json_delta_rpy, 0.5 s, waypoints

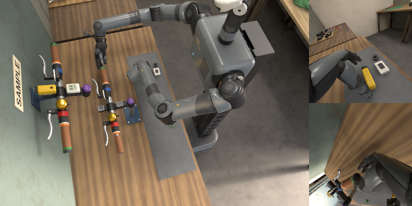R 593 -283 1020, -1 100 0, 26 0 -97, 38, tips 17 20 123, 26 75 124, 6 75 124, -13 40 66. L 339 -238 915, -34 0 -94, 2 100 0, 93, tips 17 8 123, 29 -101 125, 6 -102 125, -13 -40 67. Base. Camera 523 537 2210, -13 -39 -91, -97 26 3

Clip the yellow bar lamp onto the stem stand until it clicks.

{"right": {"position": {"x": -1.2, "y": -0.6, "z": 0.5}, "rotation": {"roll": 0.2, "pitch": 0.0, "yaw": -0.2}, "grip": 0.39, "thumb": {"thumb_x": 0.1, "thumb_y": -0.6, "thumb_z": -0.3}, "index": {"index_x": 0.0, "index_y": -1.7, "index_z": -0.1}, "middle": {"middle_x": 0.0, "middle_y": -0.6, "middle_z": 0.0}, "ring": {"ring_x": -0.1, "ring_y": 0.0, "ring_z": 0.1}}, "left": {"position": {"x": -0.7, "y": 0.3, "z": 0.6}, "rotation": {"roll": 0.0, "pitch": -0.1, "yaw": 0.0}, "thumb": {"thumb_x": 0.1, "thumb_y": -0.1, "thumb_z": 0.2}, "index": {"index_x": -0.3, "index_y": 0.0, "index_z": 0.0}, "middle": {"middle_x": 0.0, "middle_y": -0.2, "middle_z": 0.0}, "ring": {"ring_x": 0.0, "ring_y": 0.0, "ring_z": 0.1}}, "base": {"forward": 0.0, "left": 0.0, "turn_left": -0.2}}
